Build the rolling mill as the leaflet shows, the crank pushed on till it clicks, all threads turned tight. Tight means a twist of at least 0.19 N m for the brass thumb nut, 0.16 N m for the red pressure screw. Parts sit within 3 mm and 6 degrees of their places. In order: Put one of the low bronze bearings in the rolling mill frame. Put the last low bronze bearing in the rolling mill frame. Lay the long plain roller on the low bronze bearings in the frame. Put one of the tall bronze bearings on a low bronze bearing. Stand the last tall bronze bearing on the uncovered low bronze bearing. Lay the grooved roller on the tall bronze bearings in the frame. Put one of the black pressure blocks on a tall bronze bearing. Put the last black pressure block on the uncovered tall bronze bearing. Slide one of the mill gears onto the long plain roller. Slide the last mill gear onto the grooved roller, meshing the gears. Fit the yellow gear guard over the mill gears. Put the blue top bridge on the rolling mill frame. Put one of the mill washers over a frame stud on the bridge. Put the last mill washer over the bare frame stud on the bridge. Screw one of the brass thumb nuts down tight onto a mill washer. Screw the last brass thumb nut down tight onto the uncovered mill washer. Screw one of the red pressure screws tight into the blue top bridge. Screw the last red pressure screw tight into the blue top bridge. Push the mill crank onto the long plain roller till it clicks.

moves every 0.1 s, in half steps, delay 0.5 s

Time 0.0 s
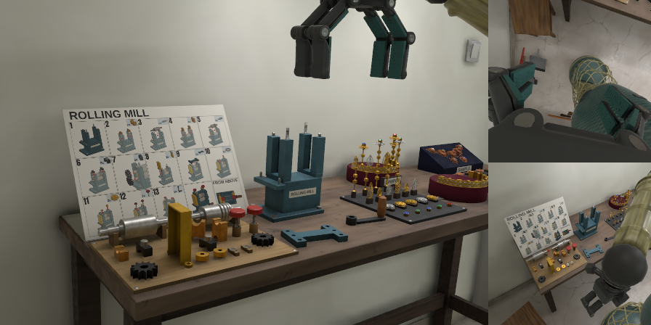C513 R531506402500600500585500552112e593458504

hold
B499500504
B497500513
B494500527
R499500496 B491500540
B489499551
B487499561
R500500498 B485499568
B484499572
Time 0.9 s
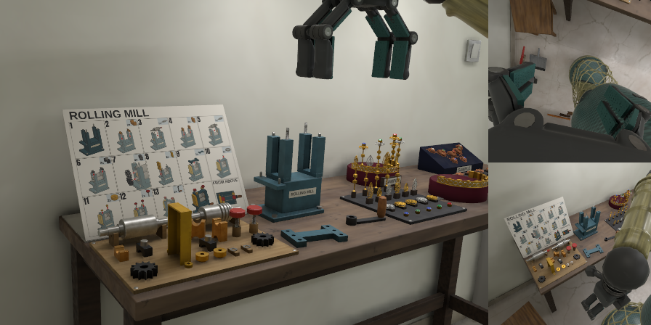C513 R531506396500600499583500555112e589458501

B483499575
R502500500 B483499575
B484499572
B485499566
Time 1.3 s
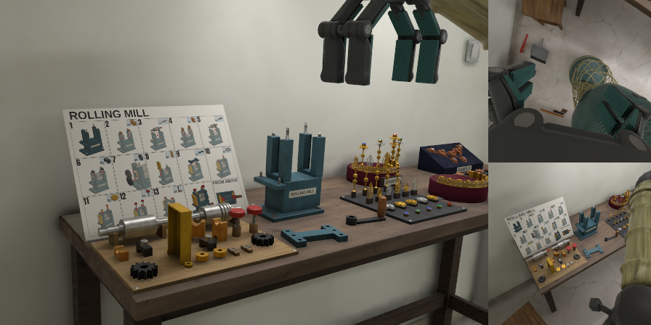C513 R535506372500600499572500569112e574458486

B487499559
B489499549
R498500502 B491500538
B494500525
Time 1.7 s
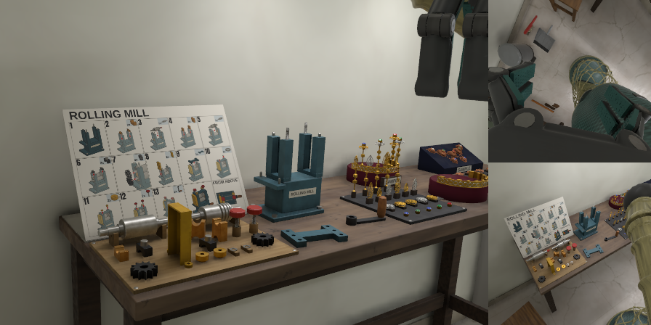C513 R545506347500600500557500582112e563458469

B497500512
R499498504
hold
hold
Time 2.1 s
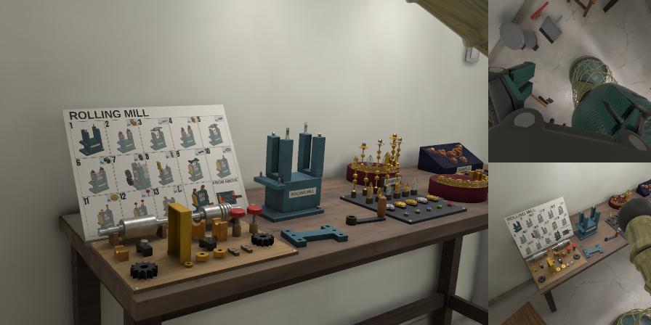C513 R558506327500600500543500590112e554458449

hold
R491504509500502500500
R480512526500502500460
R463522548500504500460
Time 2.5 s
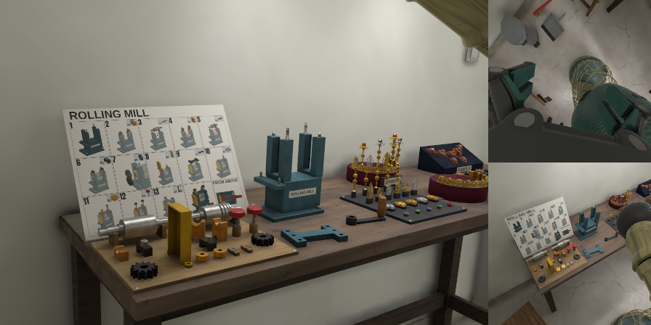C513 R560506324500600500540500592112e552458444

R450530565500508500460
R441534576500510500460
R438536581500510500477
R434538583500510500500
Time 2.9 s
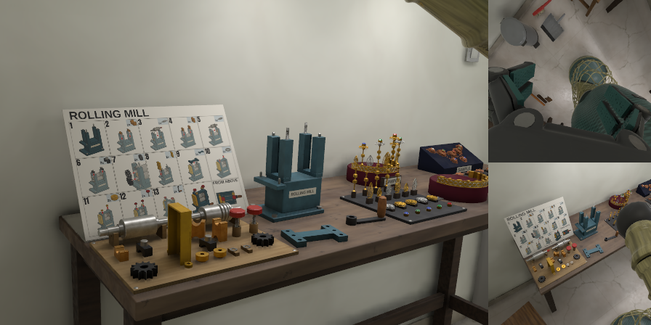C513 R559507325500600500541500591111e552458445

R434538583500510500500
R434538583502510500500
R436538583502510500500
R436536583502510502500
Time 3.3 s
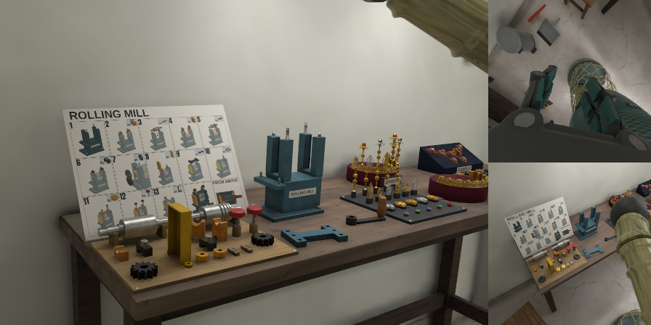C513 R548513340500600499546500589045e550463458

R434538583500510502500
R434536583500510502500
R436538583502508500500
R436538581502510500500
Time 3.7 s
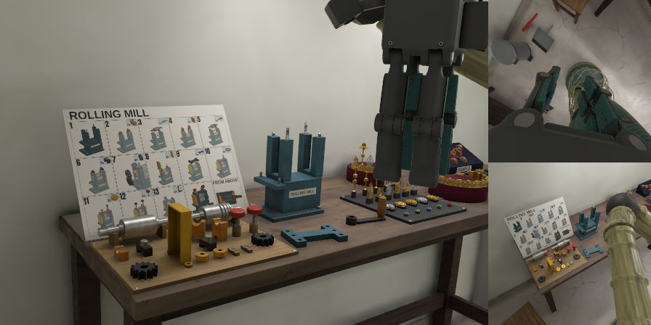C513 R534522358501600499552500585044e551471475

R436538581500510500500
R434536583500510502500e514538552
R436538583500510502500
R434538581502510502500
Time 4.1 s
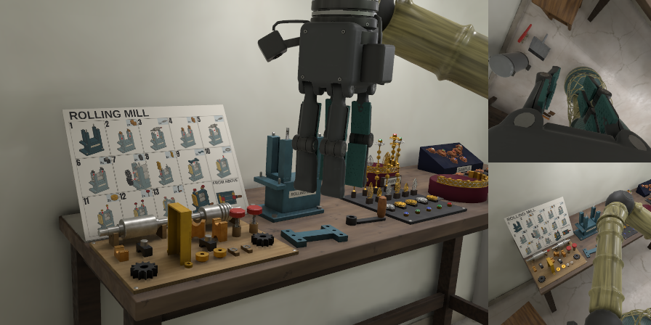C513 R520530376500600499558500581044e553478491

R434536581502510502500
R436538583500510500500
R436538583500510500500
R434538583500510502500
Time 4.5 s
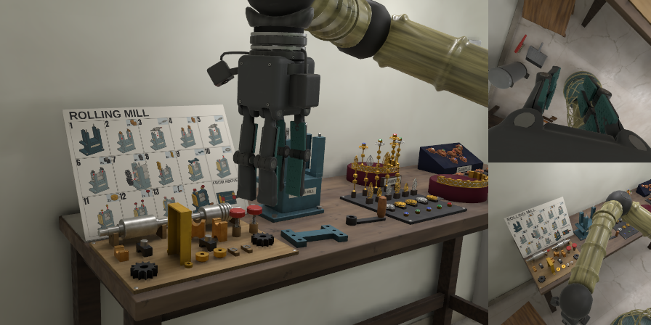C513 R506539394500600499564500577044e556486502

R436538579500510502500e508532525
R436536581502510502500e505530519
R434538583502510502500e505530517
R434538581500508502500
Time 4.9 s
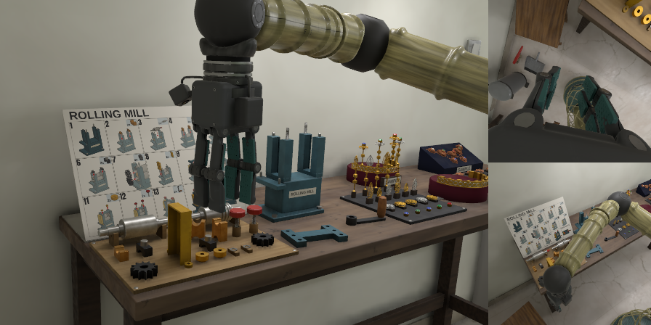C513 R491547413501600499570500572044e560493511

R436538579500508500500
R434538581500510502500
R434536581500510502500
R436536581502510502500
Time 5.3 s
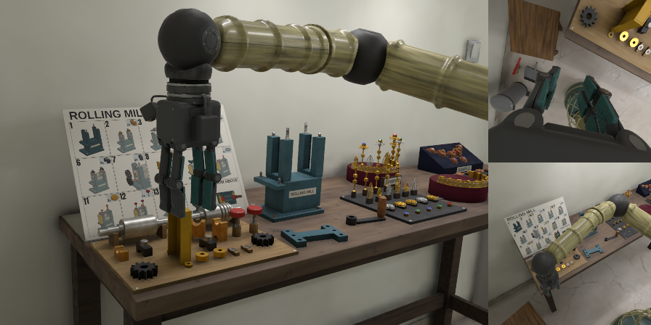C513 R477555431500600500575500566044e562500517

R436536581502510502500
R436536579500510502500
R437536575500510502500
R451538559500508502500
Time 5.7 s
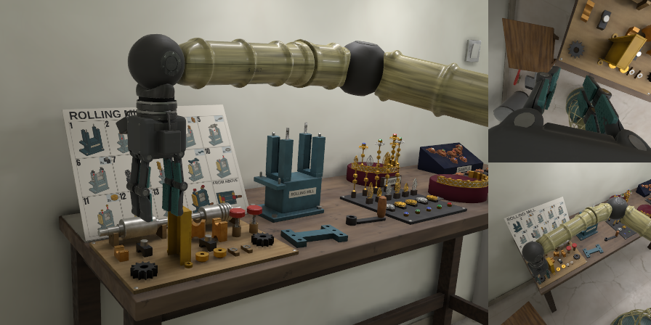C513 R463564449500600499579500561044e562506519

R464536540
R479532522502502502500
R491528508
R496518501
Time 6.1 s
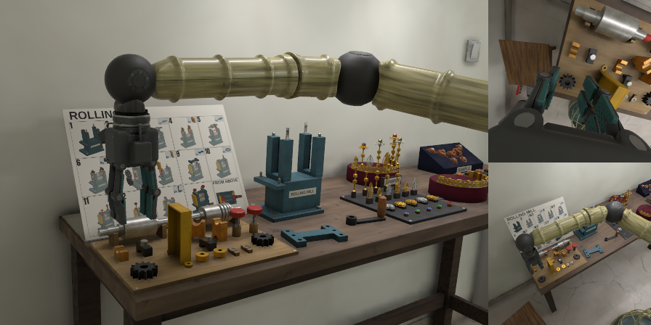C513 R450572467501600499584500555044e560511518

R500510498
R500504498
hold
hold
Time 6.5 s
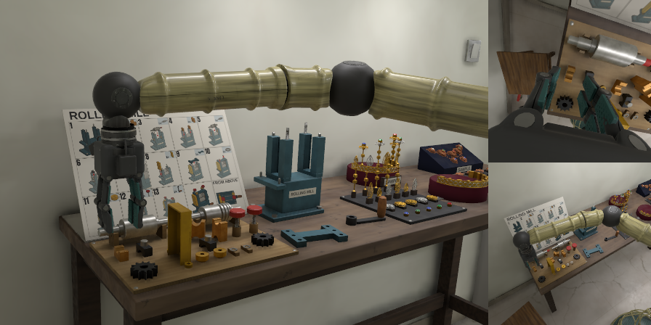C513 R443581475501600500585500552044e557517515

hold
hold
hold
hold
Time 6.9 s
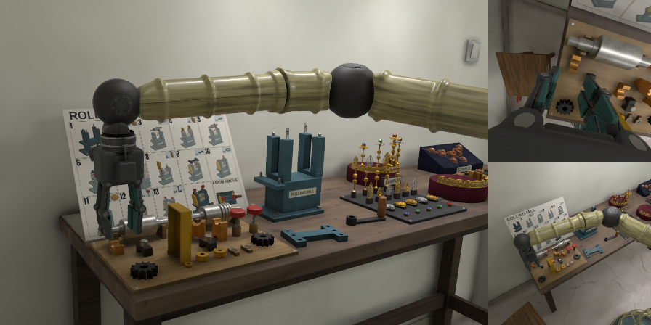C513 R443582475500600500585500552044e556517515

R500498498
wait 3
R502490498
R502478500
R499470504
R495472509
R492482513
R491496518
R492512515500502500500
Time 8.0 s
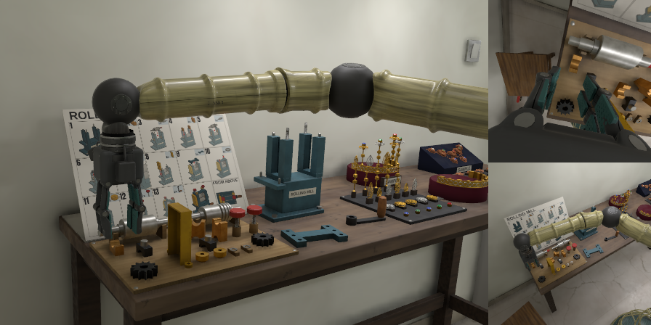C513 R443582475500600500585500552044e556517515

R496522511e500518502
R497524507500500500500e500518502
R498520502e498514500
R500514500
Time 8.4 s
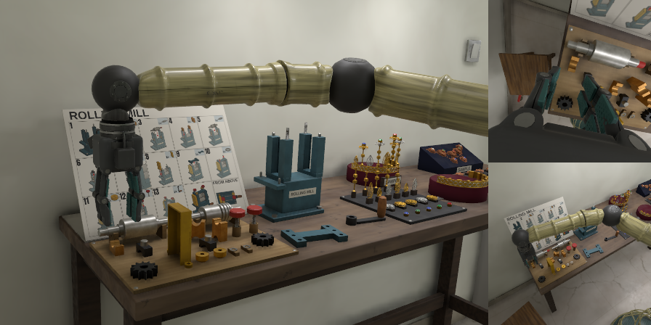C513 R442576477500600500585500552044e556514514

R502510498
R500504500
hold
hold
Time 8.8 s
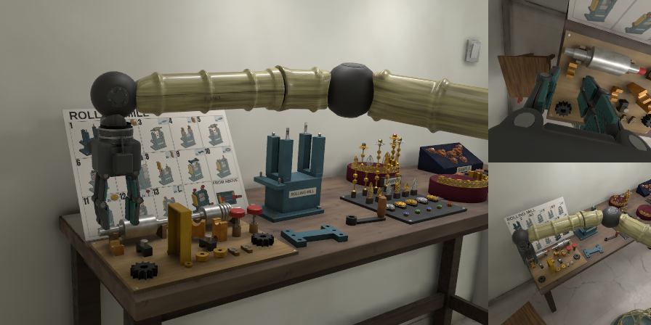C513 R440580480500600500586500551044e556518514

hold
hold
hold
hold
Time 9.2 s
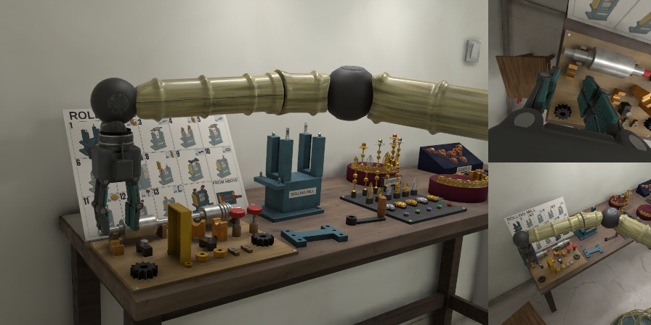C513 R441582480500600500586500551044e556519514

R500508500500500500482
R502518502
R502530502500498500500
R500534500
R500530498
R500522498
R500514500
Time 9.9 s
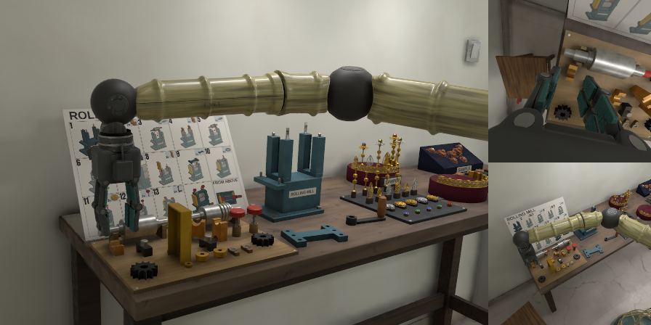C513 R441583480500600500586500551036e556519514

R500510500
hold
hold
hold
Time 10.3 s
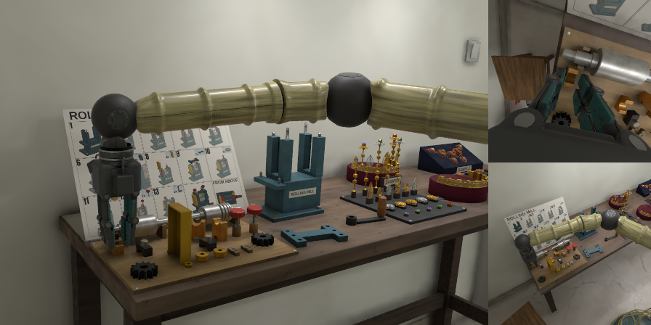C513 R441590480500600500585500552026e556522514

R500498500498500500474
hold
R500500500500500500500
hold
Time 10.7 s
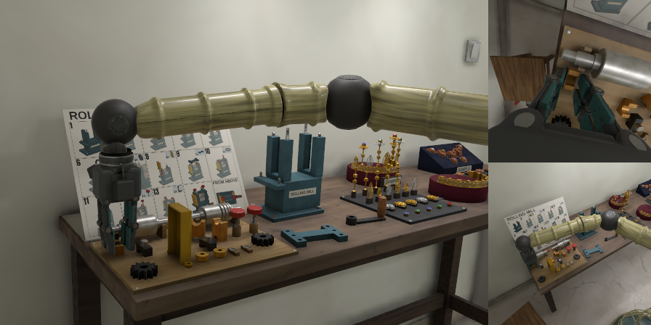C513 R441592480500600500585500552026e556523514

hold
hold
R500486500
R502470500
R502446500
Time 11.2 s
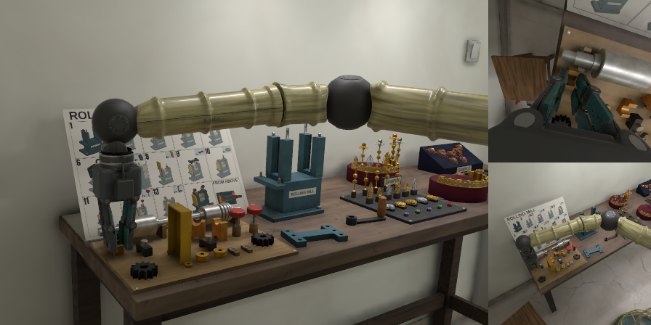C513 R441592480500600499585500552017e556523515

R507430503
R516432512
R530444524
R547456543
R563458555
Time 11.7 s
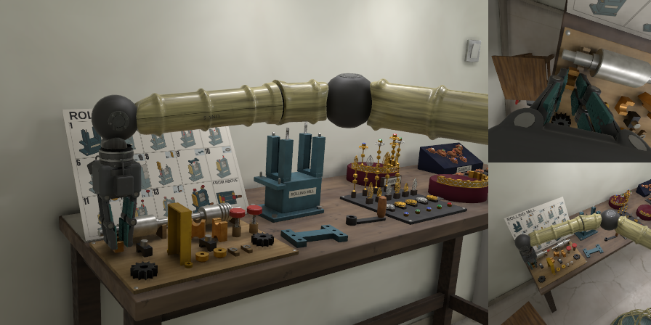C513 R441589480500600499585500552017e556522515

R575460561
R577458565
R577458565500498498500e575486565
R577458565e572490559
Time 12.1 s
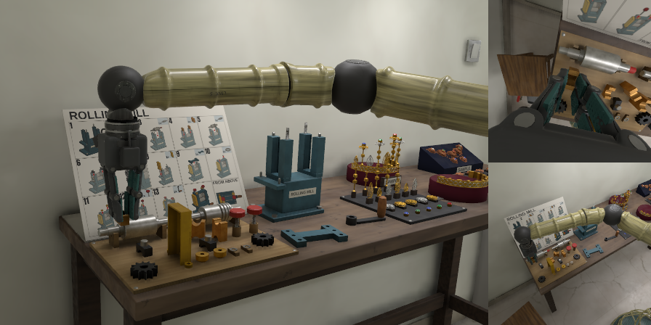C513 R444576483500600500585500552017e560515518

R577458565
R577456565
R577458565
R577458565
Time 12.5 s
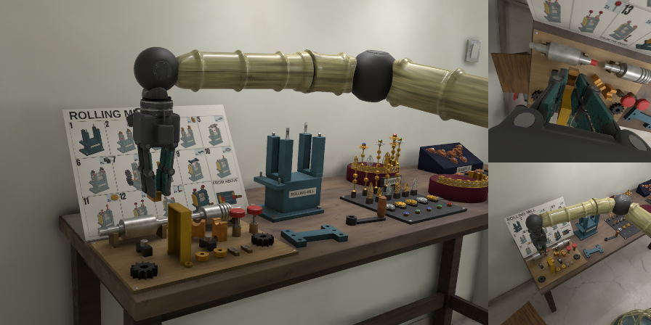C513 R459567495499600500585501552017e574509533

R577458565
R577456565
R577458565e576498534
R577458565500498498500
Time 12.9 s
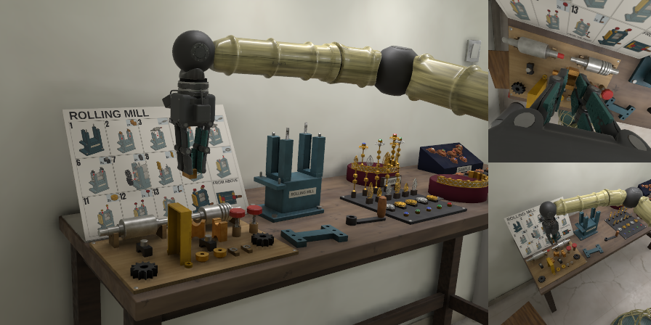C513 R476558509499600500585501553017e591506545

R577458565
R577456565
R577456563
R577458563
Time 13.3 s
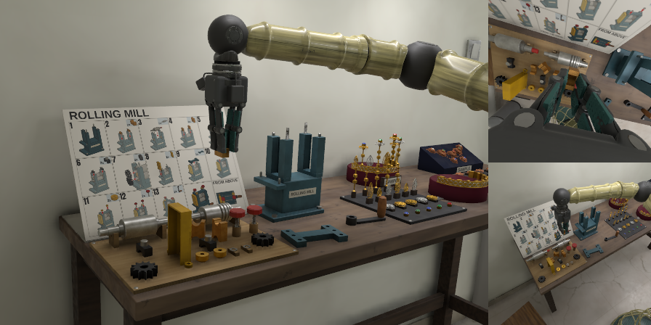C513 R492549523499600500585501553017e609503554

R575458565
R577458565
R577458565e571510513
R577462563500498500500
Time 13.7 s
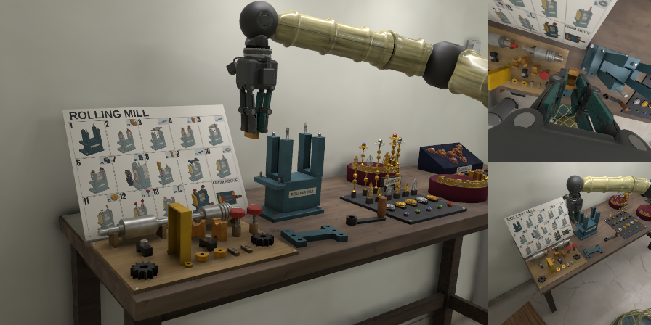C513 R509540537500600499584501554017e626502561

R570476560
R563494553
R551518542
R538538532
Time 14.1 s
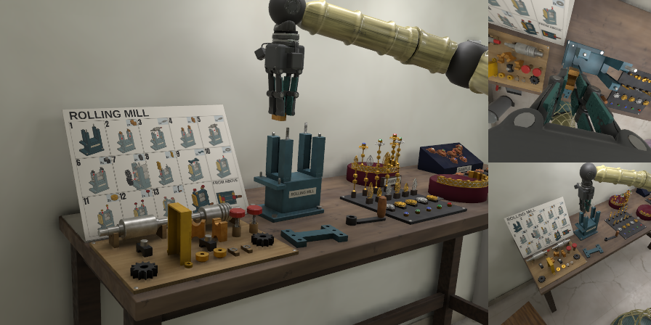C513 R526531551500600499584500554017e642502564

R523552519
R514554510
R507544505
R504530499
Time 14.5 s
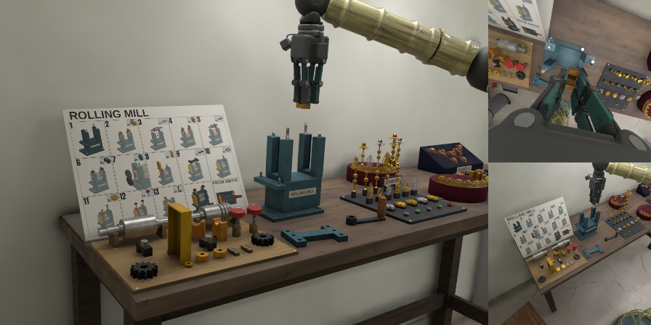C513 R541526564499600499584501554017e656505566

R502518498
R500510498
hold
hold
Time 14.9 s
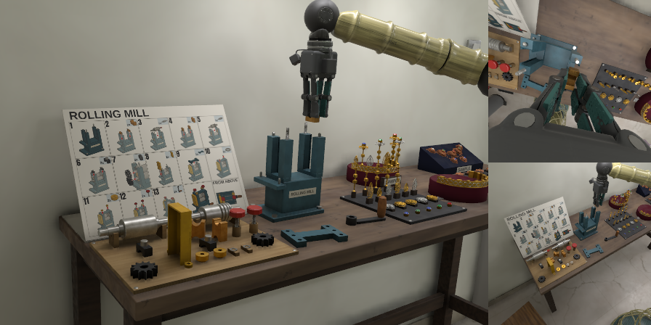C513 R547537570500600499584500554017e665510567

hold
hold
hold
hold
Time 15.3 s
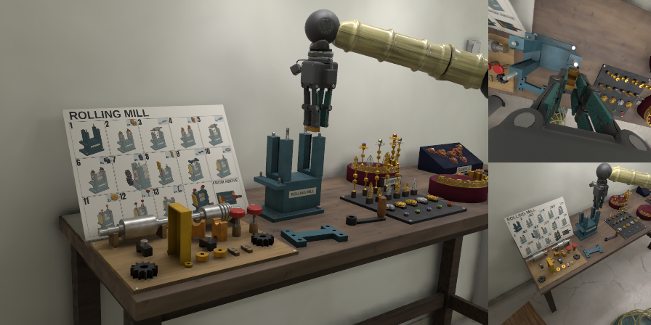C513 R548541570500600499584500554017e665511567

hold
R500504498
R497512496
R497514496500500502500
R500514498
R502512498
R500512498
R500510498
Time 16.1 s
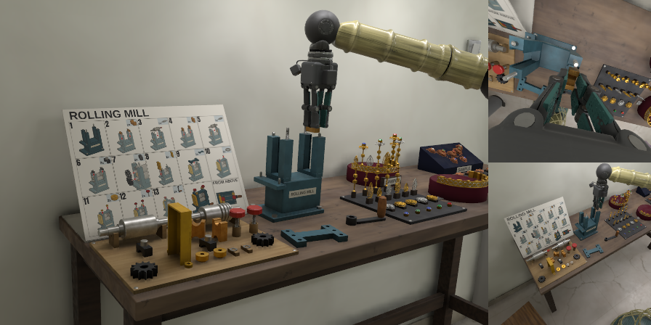C513 R548542570500600499584500554017e665511567

R500506498
hold
hold
hold
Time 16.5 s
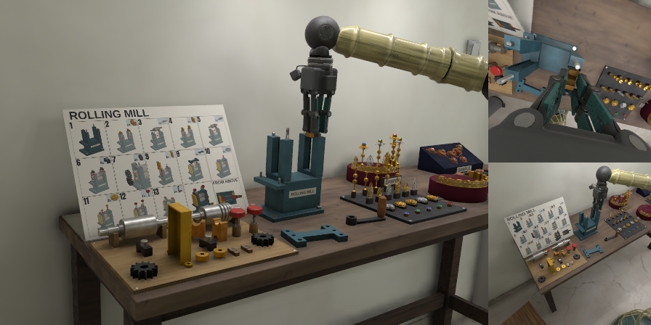C513 R548545570499600500584501554017e666512567

R500500498500500500510
R500500498500500500507
R500498498
hold
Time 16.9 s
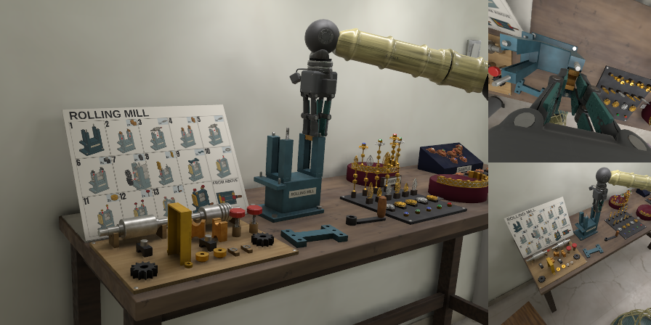C513 R548547570499600499584501554017e666513567

hold
hold
R500486498
R500468498500500500519e490496500
R500440498e486488498
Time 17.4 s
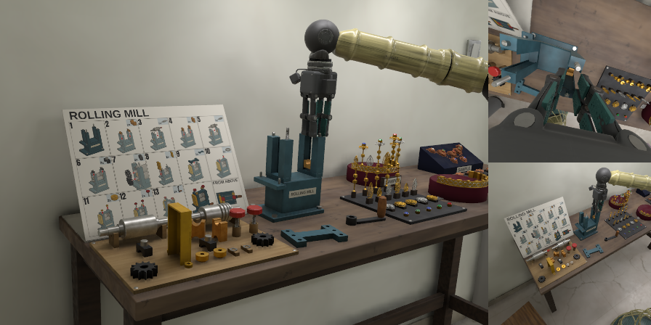C513 R548547570499600499584501554024e666513567

R500418498e481476497
R497406496e481472497
R495412493
R486436486e477464494
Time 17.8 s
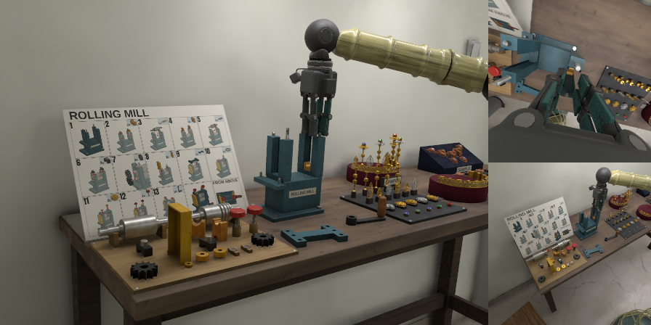C513 R548546570499600499584501554024e666512567

R476462477e474462492
R462490464e467472493
R450514453
R436534443
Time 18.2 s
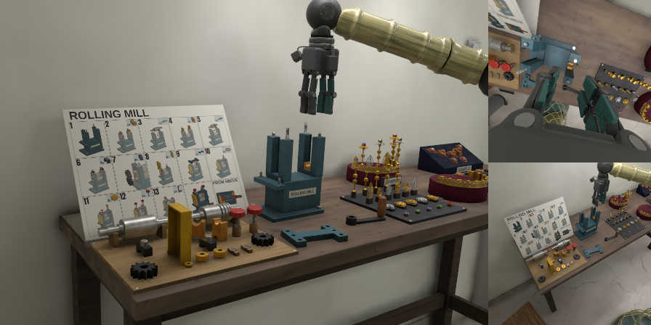C513 R547530570499600499584501554043e663508567

R429544436
R426546433
R426544431
R428546432500500500500
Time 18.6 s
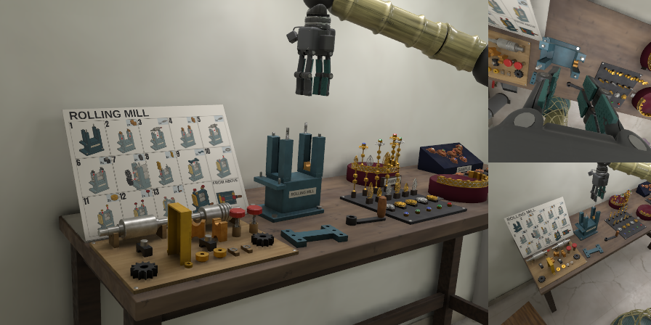C513 R541521564499600499584501554043e655501565

R426546433e425506486
R426546433
R427548435
R429546434
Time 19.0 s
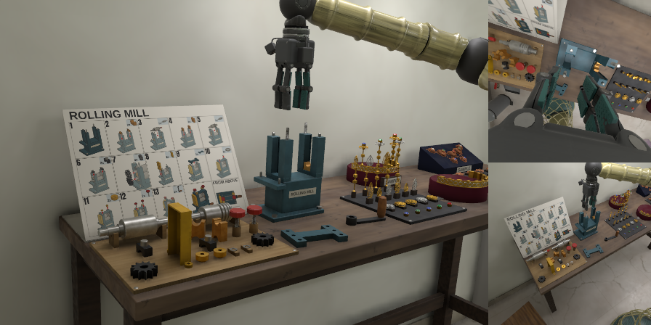C513 R526531550500600499584501554043e641499563

R428546432
R426546433
R426546433
R426546433502500500500e422516466
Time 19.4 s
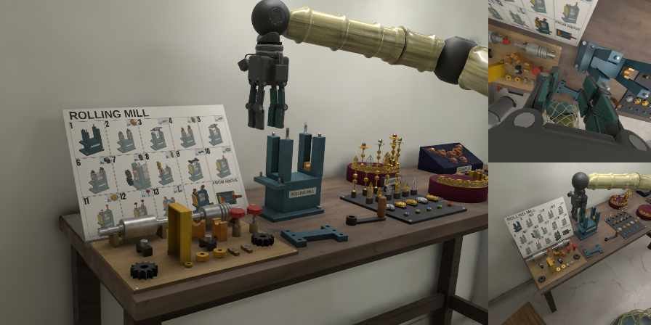C513 R510541536500600499584500554043e625500560

R426546433
R426546433
R429548436
R438556443
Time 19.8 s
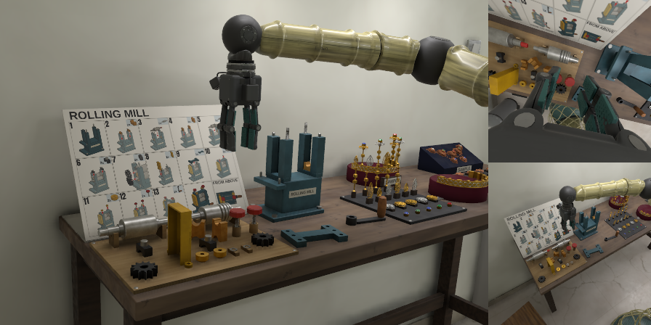C513 R496550524500600499584500554043e612500555

R448564452
R462566468
R479560483
R493546493
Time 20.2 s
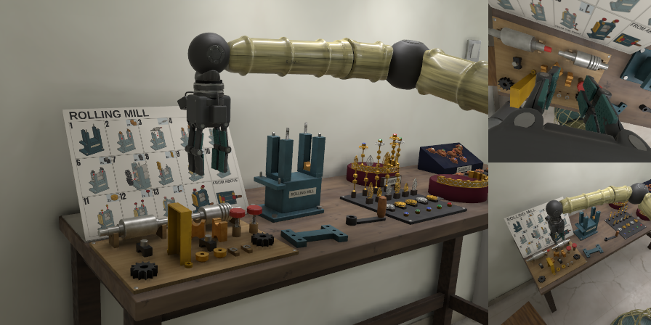C513 R480561509501600500584499554043e594503547

R497532496
R498518498
R500510500
R502504500
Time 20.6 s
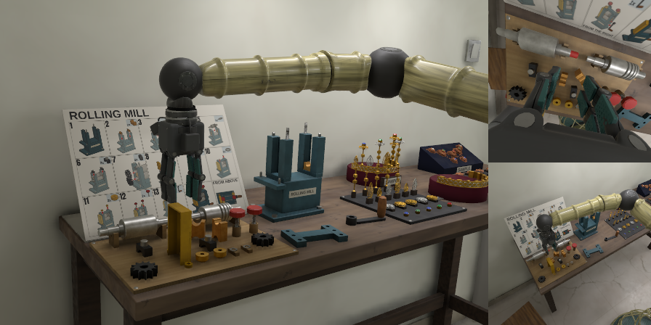C513 R468574499501600500584499554043e581509539

hold
hold
hold
hold
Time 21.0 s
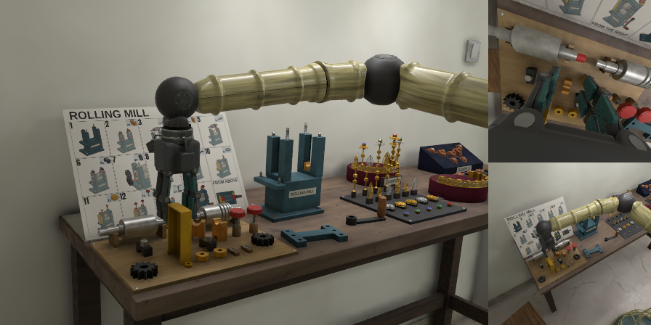C513 R467582498500600500584500554043e580512538

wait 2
R500508500500500500477
R500518500
R500530500e503520504
R500534498498498500500e498524502
R500542498e501524504
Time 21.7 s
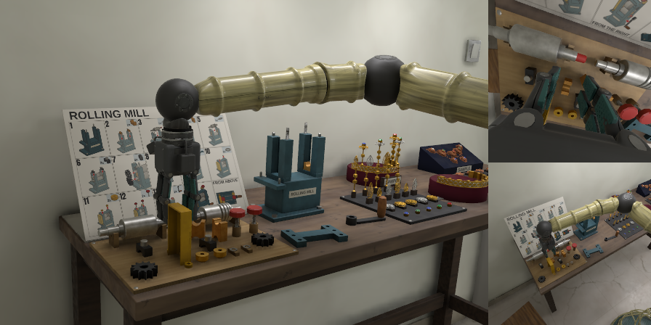C513 R467583498500600500584500554043e580512539

R498550498e503526506
R498556498
R500530502
R502512500
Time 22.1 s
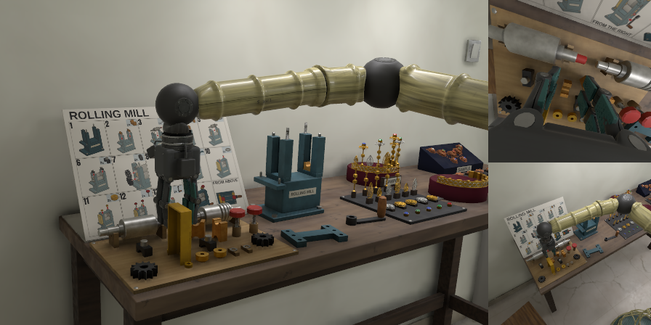C513 R467585498501600501584499554044e580514539

hold
R498510498500500502500
hold
R498508498
